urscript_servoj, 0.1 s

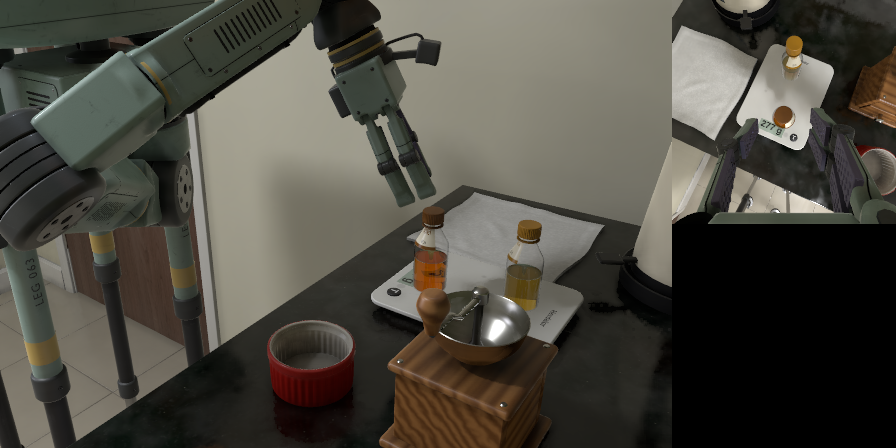R joints 57 109 -48 124 -71 96 54, 602 102 166, 41 18 -90, 39 -92 0, 60. Torso joints 590. Camera 949 -520 434, -54 73 -42, 80 59 -1
servoj([0.9888, 1.9051, -0.8334, 2.1560, -1.2363, 1.6672, 0.9380])
rq_move(127)
set_torso([0.590])

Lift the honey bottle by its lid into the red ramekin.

servoj([0.9820, 1.8853, -0.8860, 2.1841, -1.2797, 1.6317, 0.9476])
rq_move(144)
